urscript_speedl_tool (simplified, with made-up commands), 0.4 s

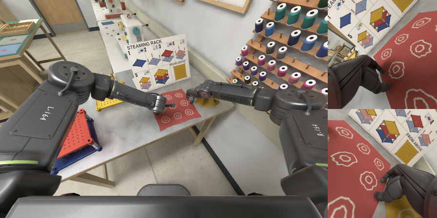R 164 553 502, 0 100 0, -36 0 93, 17, tips 12 19 104, 13 60 105, 5 36 62, -8 34 55, -18 33 50. L -49 552 417, 0 100 1, 36 0 -93, 16, tips 13 -19 104, 13 -60 105, 6 -36 63, -8 -34 56, -18 -33 50. Base. Head 0 52. Camera 565, 0 79 62, 100 0 0

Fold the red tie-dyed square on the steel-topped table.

right: speedl(in_tool([0.000, 0.000, -0.002, 0.00, 0.00, 0.00]), a=5)
right: rq_move(243)
right: set_thumb([0.002, 0.023, -0.005])
right: set_index([0.001, -0.018, -0.003])
right: set_middle([0.000, 0.000, -0.008])
right: set_ring([0.000, 0.000, -0.008])
right: set_little([-0.001, 0.000, -0.005])
left: speedl(in_tool([0.000, 0.000, 0.001, 0.00, 0.00, 0.00]), a=5)
left: rq_move(197)
left: set_thumb([-0.002, 0.003, 0.001])
left: set_index([0.000, 0.000, 0.000])
left: set_middle([0.000, 0.000, 0.000])
left: set_ring([0.000, 0.000, 0.000])
left: set_little([0.000, 0.000, 0.000])
set_base([0.000, 0.000, 0.000])
set_head([0.00, 0.00])
